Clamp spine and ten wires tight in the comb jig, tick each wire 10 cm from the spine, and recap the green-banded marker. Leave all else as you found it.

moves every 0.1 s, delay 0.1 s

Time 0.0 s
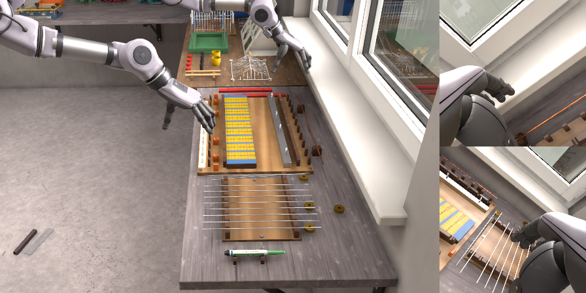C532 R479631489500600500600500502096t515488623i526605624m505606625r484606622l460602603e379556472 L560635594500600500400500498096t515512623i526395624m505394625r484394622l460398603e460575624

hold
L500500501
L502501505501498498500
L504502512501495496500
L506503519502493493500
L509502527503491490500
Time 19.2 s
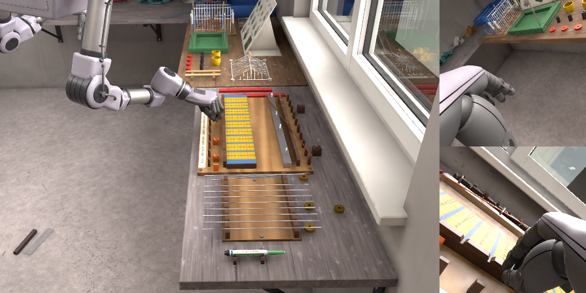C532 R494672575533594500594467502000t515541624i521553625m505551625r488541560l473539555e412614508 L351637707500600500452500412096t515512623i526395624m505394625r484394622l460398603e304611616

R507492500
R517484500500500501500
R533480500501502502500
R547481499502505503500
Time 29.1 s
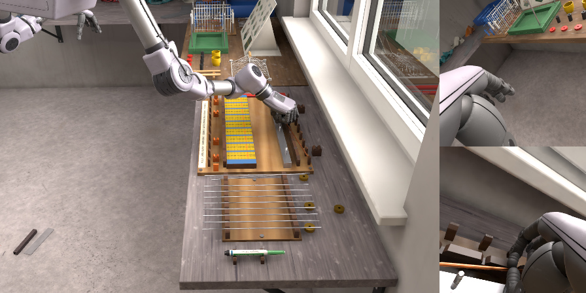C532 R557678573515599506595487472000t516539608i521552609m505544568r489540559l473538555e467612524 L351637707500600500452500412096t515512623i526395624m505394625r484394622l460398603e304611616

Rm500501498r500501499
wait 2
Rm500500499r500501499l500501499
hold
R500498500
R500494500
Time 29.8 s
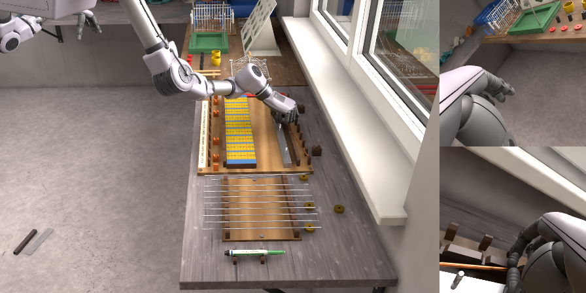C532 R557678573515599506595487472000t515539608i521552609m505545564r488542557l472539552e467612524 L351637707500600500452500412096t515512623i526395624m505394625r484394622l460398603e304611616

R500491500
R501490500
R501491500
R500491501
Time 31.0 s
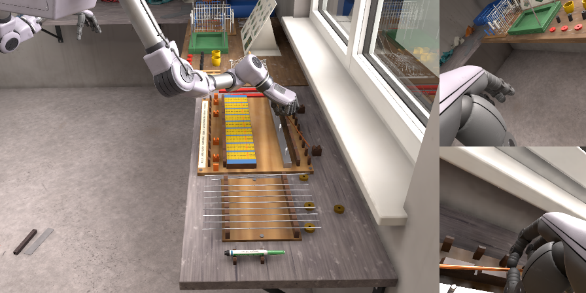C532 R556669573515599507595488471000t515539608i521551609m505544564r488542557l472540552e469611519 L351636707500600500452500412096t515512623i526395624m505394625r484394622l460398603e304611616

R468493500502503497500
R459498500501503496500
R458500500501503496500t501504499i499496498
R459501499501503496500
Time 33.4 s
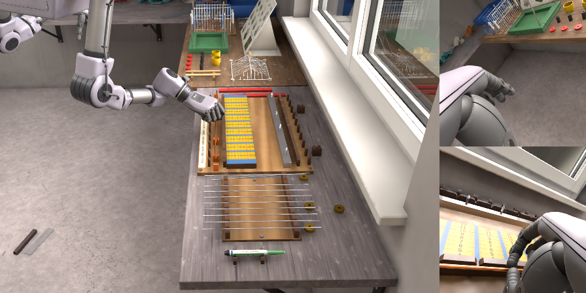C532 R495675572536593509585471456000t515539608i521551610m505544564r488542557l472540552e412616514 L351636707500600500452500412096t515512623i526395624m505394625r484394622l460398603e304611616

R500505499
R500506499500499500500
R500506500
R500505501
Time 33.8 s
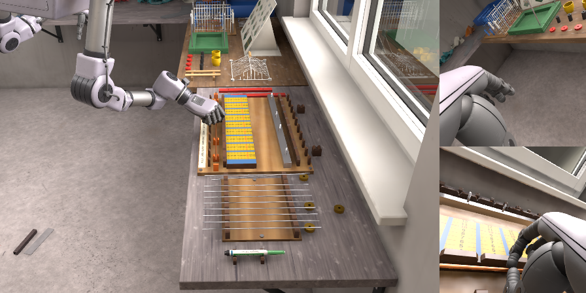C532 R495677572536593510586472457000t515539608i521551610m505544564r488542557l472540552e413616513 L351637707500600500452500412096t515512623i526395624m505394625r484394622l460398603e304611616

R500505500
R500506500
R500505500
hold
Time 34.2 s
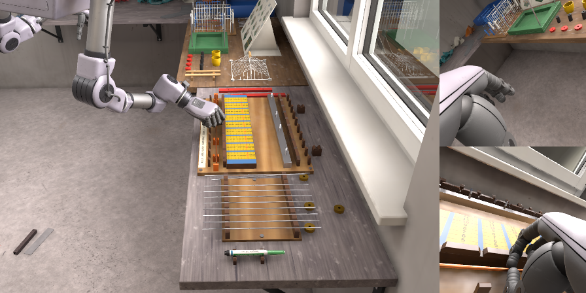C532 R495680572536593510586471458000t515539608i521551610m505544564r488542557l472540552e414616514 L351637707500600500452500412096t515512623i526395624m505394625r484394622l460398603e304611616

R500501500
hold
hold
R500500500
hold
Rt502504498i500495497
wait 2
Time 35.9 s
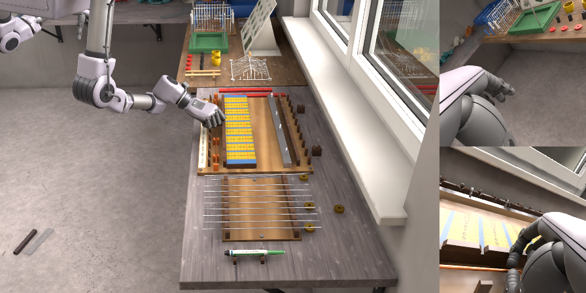C532 R495680572536593510586471458000t515537609i521553610m505544564r488542557l472540552e414616514 L351637707500600500452500412096t515512623i526395624m505394625r484394622l460398603e304611616

Rt500497500i501508500m500499507r500498506l500498505
Ri500503500m500499507r500498507l500498505
Rt499501500i500501501m500500505r500499505l500499504
Rt500501500m500500503r500500503l500500503
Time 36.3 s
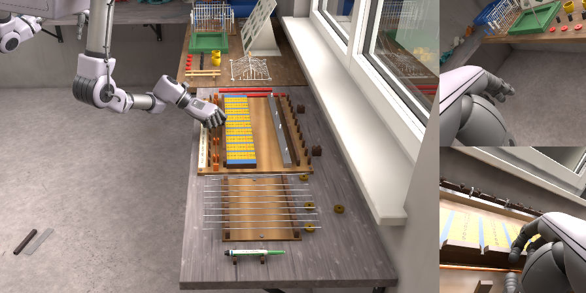C532 R495680572536593510586471458005t516532609i522560609m505543571r489540562l473538556e414616514 L351637707500600500452500412096t515512623i526395624m505394625r484394622l460398603e304611616

R500498500r500500502
R500493501m500500501
R500485501
R500478500i500499500
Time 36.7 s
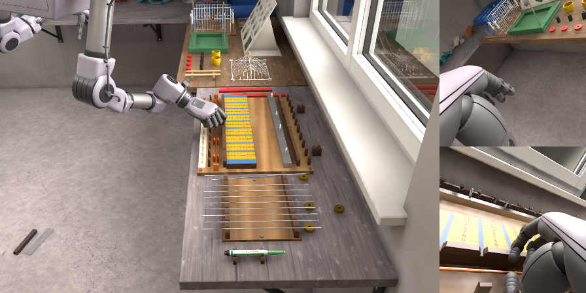C532 R495679572536593510586472458004t515533609i522561610m505543574r489540566l473538559e413616514 L351637707500600500452500412096t515512623i526395624m505394625r484394622l460398603e304611616

R500476500498497502500
R501478501495491504500
R502481501493486505500
R502485500492485506500
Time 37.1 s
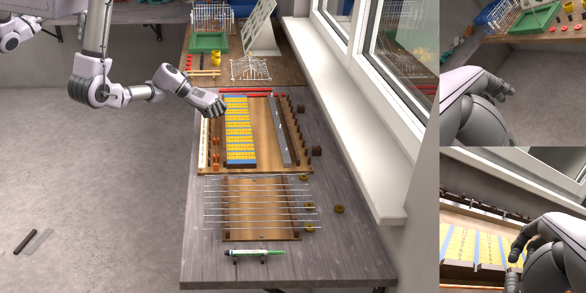C532 R495669572532594509589473464003t515533609i522560610m505543574r489540566l473538559e411615511 L351637707500600500452500412096t515512623i526395624m505394625r484394622l460398603e304611616

R502488500492485506500
R501489501493485506500
R501490501493486505500
R501491500494488505500
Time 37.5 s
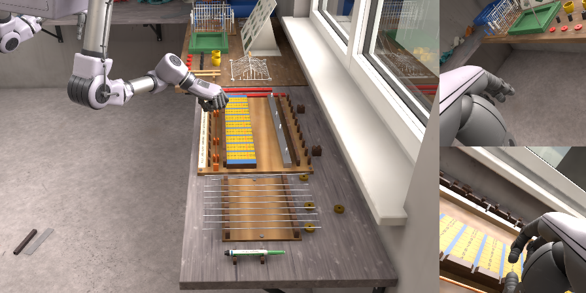C532 R496664572522597504597478488003t515533609i522560610m505543574r489540566l473538559e413614507 L351636707500600500452500412096t515512623i526395624m505394625r484394622l460398603e304611616

R501494500496492503500
R500497500498496501500
hold
hold
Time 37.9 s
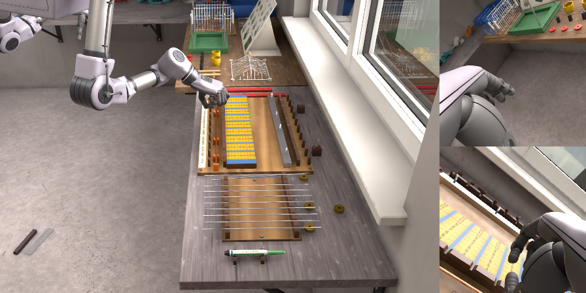C532 R496661572517598500598483502003t515533609i522560610m505543574r489540566l473538559e415613505 L351637707500600500452500412096t515512623i526395624m505394625r484394622l460398603e304611616

hold
B498498496
B491493484
R501500499 B482486467
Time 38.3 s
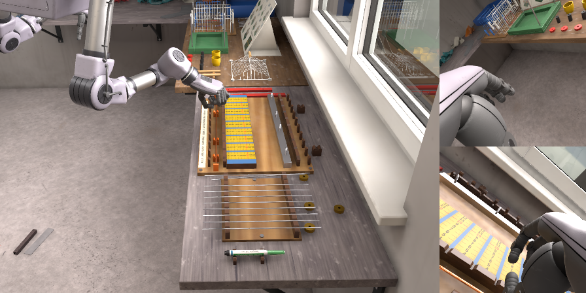C532 R496661572517598500598483502003t515533609i522560610m505543574r489540566l473538559e415613504 L352636707500600500452500412096t515512623i526395624m505394625r484394622l460398603e305611616

B472479450
B466475439
B462472433
B463473435
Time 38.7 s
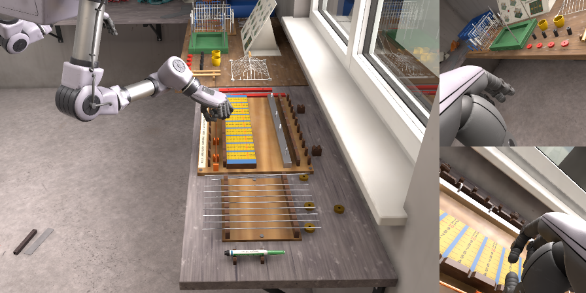C532 R499661542517598498598483488003t515533609i522560610m505543574r489540566l473538559e410613486 L375636696500600500440500420096t515512623i526395624m505394625r484394622l460398603e316611612

B465474438
B472479449
B480485463
B489492480
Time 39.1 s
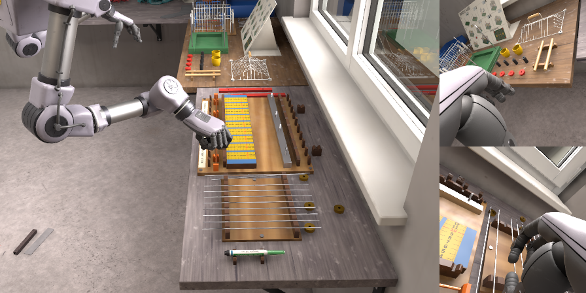C532 R497661501517598495594483471003t515533609i522560610m505543574r489540566l473538559e399613463 L403637675500600500427500432096t515512623i526395624m505394625r484394622l460398603e329611604

hold
hold
hold
hold
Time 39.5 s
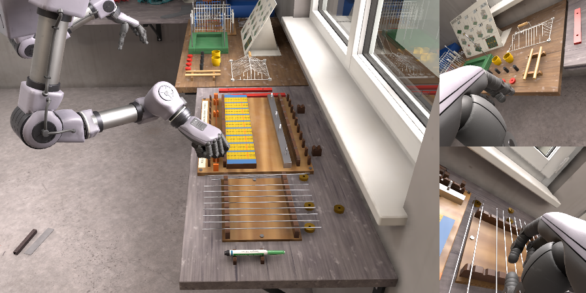C532 R495661494516598495593483467003t515533609i522560610m505543574r489540566l473538559e396613459 L407636671500600500424500435096t515512623i526395624m505394625r484394622l460398603e331611603

hold
hold
hold
R508498504501494501500
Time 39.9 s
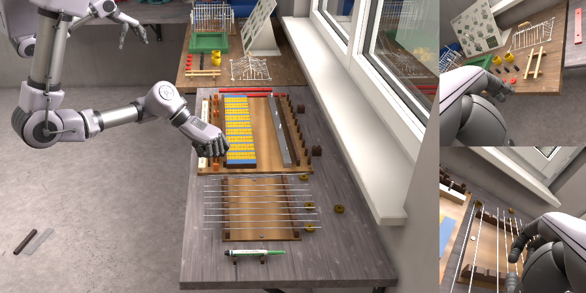C532 R495661494516598494593483467003t515533609i522560610m505543574r489540566l473538559e396613459 L407637671500600500424500435096t515512623i526395624m505394625r484394622l460398603e331611603

R516496507503487503500
R522495508504482503500
R524496509504479503500
R523498508504478503500
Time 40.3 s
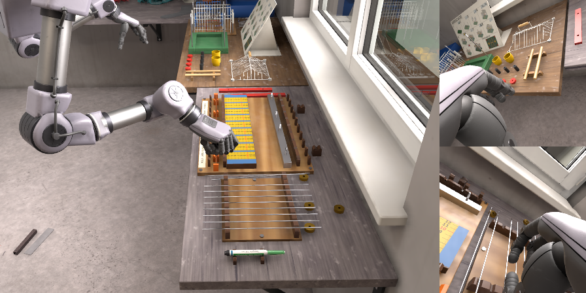C532 R502660497513599502598487487003t515533609i522560610m505543574r489540566l473538559e403613453 L407637671500600500424500435096t515512623i526395624m505394625r484394622l460398603e331611603

R522499507505478502500
R521500505505477501500
R520501504504477501500
R518503503504478501500
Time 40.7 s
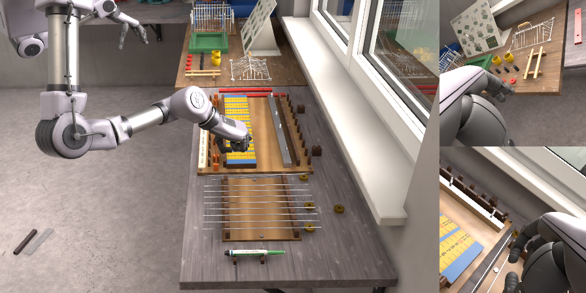C532 R511659501508599511597490520003t515533609i522560610m505543574r489540566l473538559e419609439 L407637671500600500424500435096t515512623i526395624m505394625r484394622l460398603e331611603

R518504502504478501500
R517505501504477500500
R516504500503477500500
R515505500503478500500
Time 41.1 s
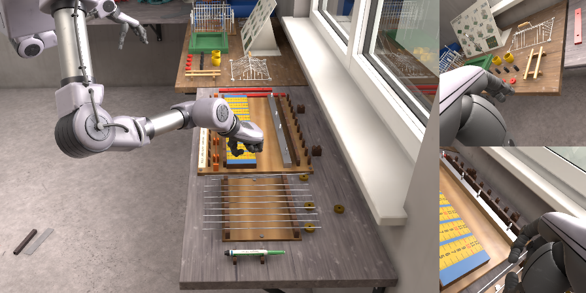C532 R519661502502598518585489551003t515533609i522560610m505543574r489540566l473538559e435601429 L407637671500600500424500435096t515512623i526395624m505394625r484394622l460398603e331611603

R515506499503478500500
R513507498503477499500
R513508498502477499500
R512512498502480499500
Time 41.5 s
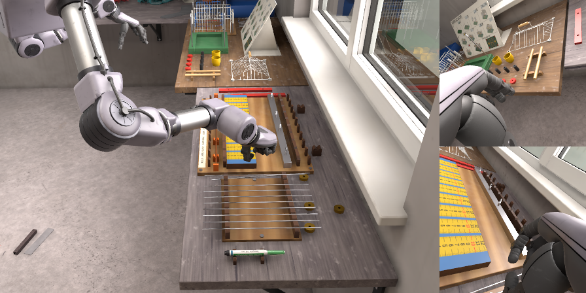C532 R525664501497598522563485576003t515533609i522560610m505543574r489540566l473538559e449594426 L407637671500600500424500435096t515512623i526395624m505394625r484394622l460398603e331611603

R509515499502483500500
R504518500501489500500
R501518501
R499512501
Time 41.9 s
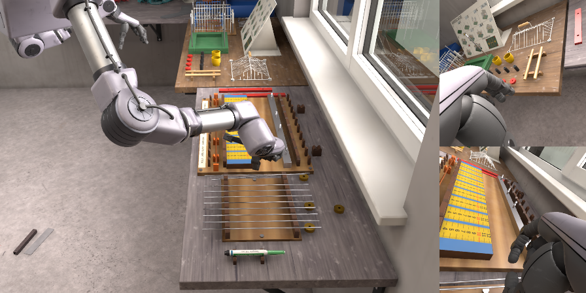C532 R528671501493597523547483587003t515533609i522560610m505543574r489540566l473538559e457595431 L408637671500600500424500435096t515512623i526395624m505394625r484394622l460398603e331611603

R499504500
hold
R500500500
hold
hold
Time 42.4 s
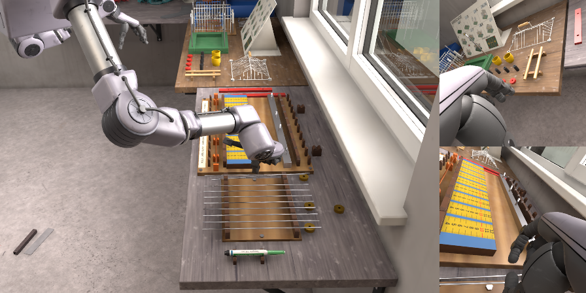C532 R528673501493597522547484587003t515533609i522560610m505543574r489540566l473538559e457597434 L407637671500600500424500435096t515512623i526395624m505394625r484394622l460398603e331611603

hold
hold
R500500501
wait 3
R500509500
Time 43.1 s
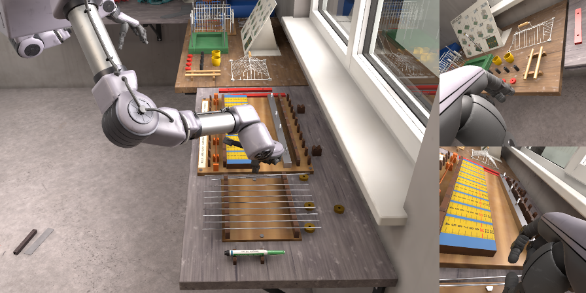C532 R528673501493597522547484587003t515533609i522560610m505543574r489540566l473538559e457597434 L407637671500600500424500435096t515512623i526395624m505394625r484394622l460398603e331611603

R500518500
R500520501
R500516500
R500510499
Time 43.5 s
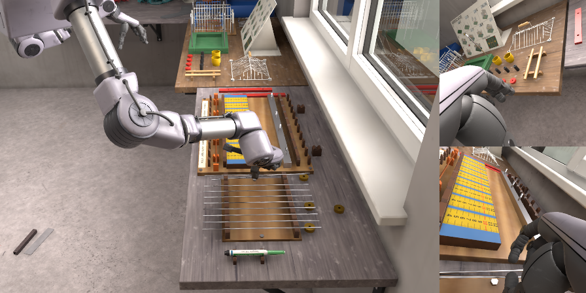C532 R528679502493597522547483587003t515533609i522560610m505543574r489540566l473538559e456600438 L407636671500600500424500435096t515512623i526395624m505394625r484394622l460398603e331611603

hold
hold
hold
Rt500503500i500496500
Rt500505500i499495500
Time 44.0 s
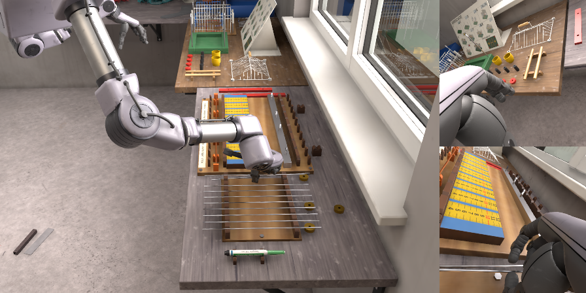C532 R528681502493597522547484587003t515533609i522560610m505543574r489540566l473538559e456602440 L407637671500600500424500435096t515512623i526395624m505394625r484394622l460398603e331611603

Ri500494500
Rt500504500i500494500
Rt500504500i500495500
Rt500500499i500499499
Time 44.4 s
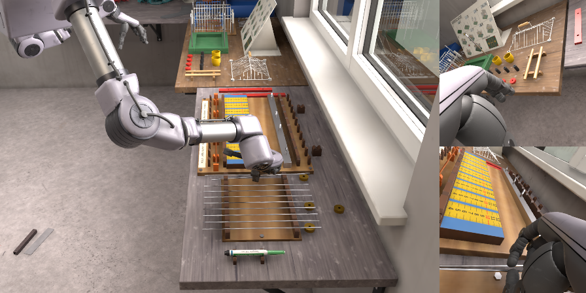C532 R528681501493597522547484587000t515538609i521553610m505543574r489540566l473538559e456602440 L407637671500600500424500435096t515512623i526395624m505394625r484394622l460398603e331611603

R500495501t501501498i500498498m500500499r500500499l500500499
R500485501t501502497i500498497m500500497r500500497l500500497
R501474499t501503498i500496498
R501467498m500500497r500500497
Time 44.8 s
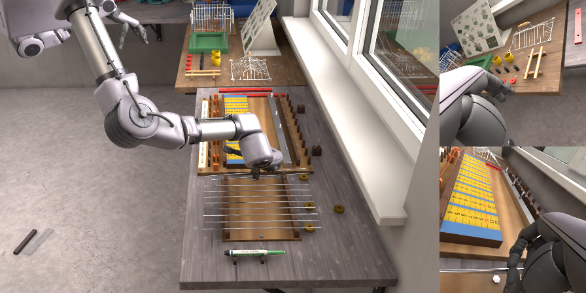C532 R528678502493597522547483587000t516539608i521551609m505543573r489540565l473538558e456600438 L407636671500600500424500435096t515512623i526395624m505394625r484394622l460398603e331611603

R499465509498500500500m500500497r500500497l500500498
R497467526495499500500t500504499m500500497l500500498
R499476542492499500500m500500497r500500497l500500498
R503487553490500499500m500500497r500501498l500501498
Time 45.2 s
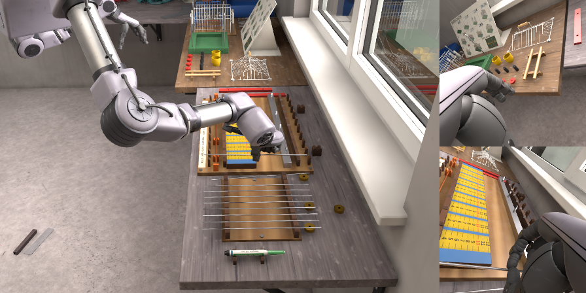C532 R528664506493598518546487588000t516539608i521550609m505543569r489540561l473538555e457596432 L407637671500600500424500435096t515512623i526395624m505394625r484394622l460398603e331611603

R508499555490501499500r500501498
R512512552491501500500i500496498m500501498r500501499
R511521537493500501500l500501499
R506523519m500501500
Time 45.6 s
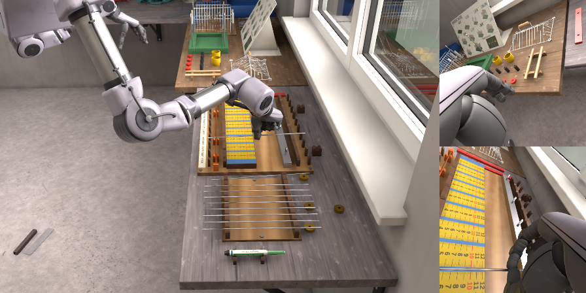C532 R530663528493600505547499588000t515539608i521551609m505544566r488541559l473539553e456611460 L407636671500600500424500435096t515512623i526395624m505394625r484394622l460398603e331611603

R501518504m500500501l500500501
Rr500500501
Rt501504498
hold
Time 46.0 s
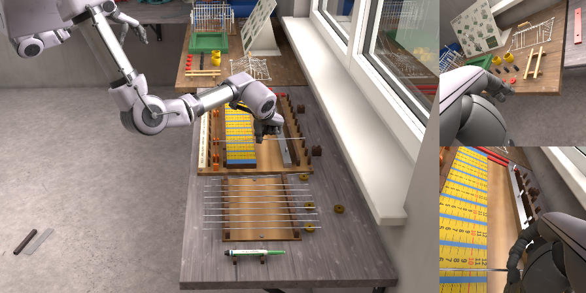C532 R532670532492600502546502589000t515539608i521550609m505544566r488541559l473539554e456614470 L407637671500600500424500435096t515512623i526395624m505394625r484394622l460398603e331611603

hold
R500507499
R501513500500501502500
R501516501
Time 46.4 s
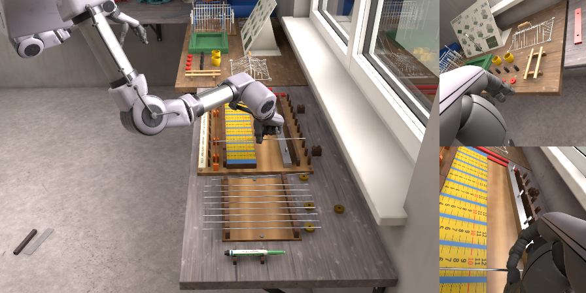C532 R532671532493600502546502589000t515539608i521550609m505544566r488541559l473539554e456614470 L407637671500600500424500435096t515512623i526395624m505394625r484394622l460398603e331611603

R501516501500500501500
R499515500500500501500
R499512500
R500506500
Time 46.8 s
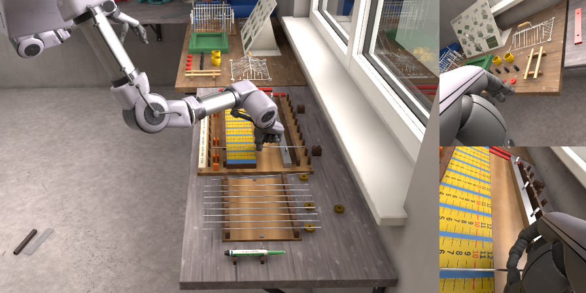C532 R532678532490599502547503588000t515539608i521550609m505544566r488541559l473539554e456614474 L407637671500600500424500435096t515512623i526395624m505394625r484394622l460398603e331611603

hold
hold
hold
Rt501503499i500497498m500500501
Rt500501500i500499500m500500501
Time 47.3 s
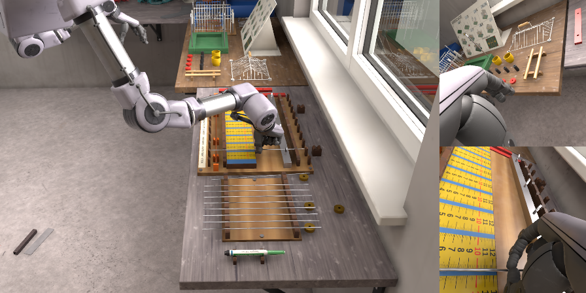C532 R532679532490599502547503588000t515539608i521550609m505544566r488541559l473539554e456614474 L407637671500600500424500435096t515512623i526395624m505394625r484394622l460398603e331611603

Rt500499500i500501500m500500499
Rm500500499
Rt500499500i500501500
Rt500498500i500502500
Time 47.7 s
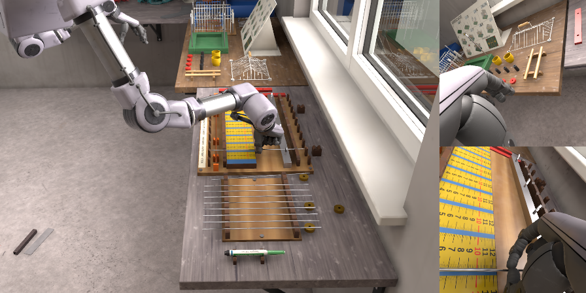C532 R532679532490599502547503588000t515538608i521551610m505544566r488541559l473539554e456614474 L407637671500600500424500435096t515512623i526395624m505394625r484394622l460398603e331611603

Rt500496500i500504500m500500501
Rt500493500i501508500m500500503r500499502l500499502
Rt501495500m500499505r500499504l500499503
Rt500498500m500500505r500499505l500499504
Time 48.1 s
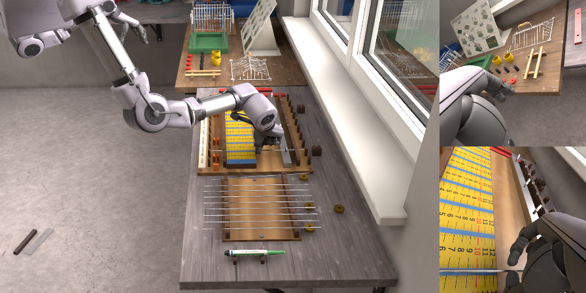C532 R532679532490599502547503588002t515533608i522557610m505544568r489541560l473538555e456614474 L407637671500600500424500435096t515512623i526395624m505394625r484394622l460398603e331611603

Rm500500505r500500504
Rt500501500r500500503l500500502
R500499500
R500491500m500500501l500500501
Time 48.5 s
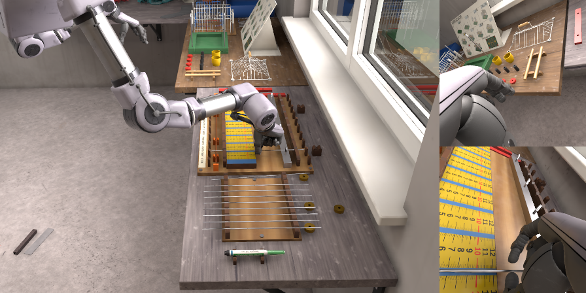C532 R532679532490599502547503588004t515533608i522560610m505544573r489540565l473538559e456614474 L407637671500600500424500435096t515512623i526395624m505394625r484394622l460398603e331611603

R500481500
R500477499
R500479499
R500488500
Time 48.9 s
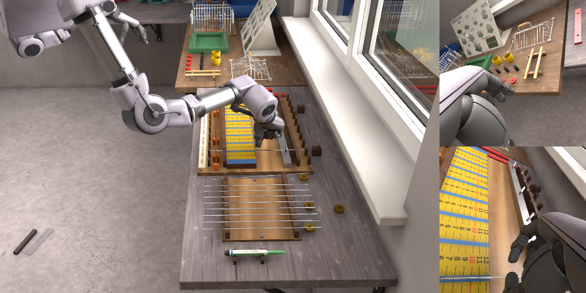C532 R532672532490600502547503588004t515533608i522560610m505544574r489540566l473538559e456613472 L407637671500600500424500435096t515512623i526395624m505394625r484394622l460398603e331611603

hold
R500500501
hold
B501500499
B508500489
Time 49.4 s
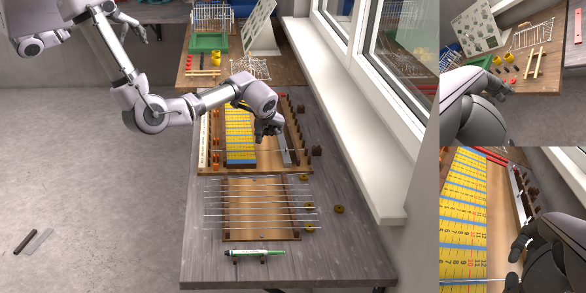C532 R532670532490599502547503588004t515533608i522560610m505544574r489540566l473538559e457613471 L407637671500600500424500435096t515512623i526395624m505394625r484394622l460398603e331611603

B519499472
B530497455
B535496449
B532497453
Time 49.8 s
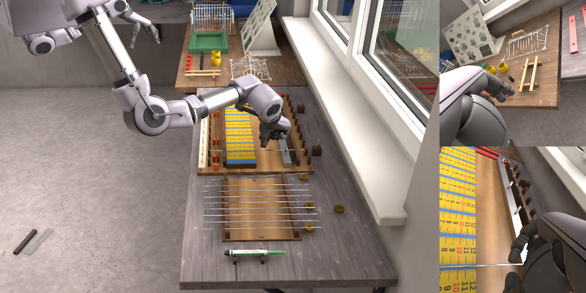C532 R538670525490599503554503584004t515533608i522560610m505544574r489540566l473538559e459613469 L424637673500600500420500440096t515512623i526395624m505394625r484394622l460398603e343611610

B522498468
B510499486
R497501499
hold
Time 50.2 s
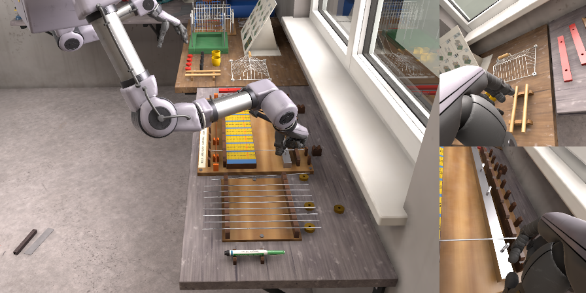C532 R547669515491599504562503579004t515533608i522560610m505544574r489540566l473538559e462613467 L449636673500600500414500449096t515512623i526395624m505394625r484394622l460398603e362611619

hold
hold
hold
hold
